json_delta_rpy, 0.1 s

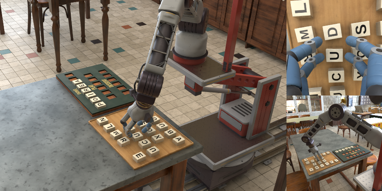R 811 322 43, -1 -34 -94, -100 4 0, 42, tips 18 -29 147, 18 29 147, -18 29 147, -18 -29 147. Base. Camera 1491 1342 936, -49 -70 -52, -83 55 4

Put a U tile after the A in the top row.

{"arm": {"position": {"x": 0.0, "y": 0.0, "z": -2.8}}}
